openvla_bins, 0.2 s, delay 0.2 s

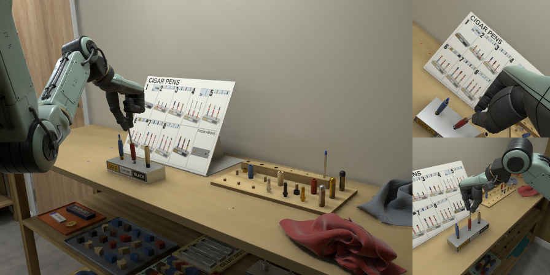R -228 -43 1170, 12 93 35, 60 -35 72, 0, tips 19 42 149, 22 62 150, 8 53 77, -13 50 69. Camera 414, -4 -97 -26

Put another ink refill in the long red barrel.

127 122 126 128 128 128 0 128 128 128 128 128 128 128 128 128 128 128 128
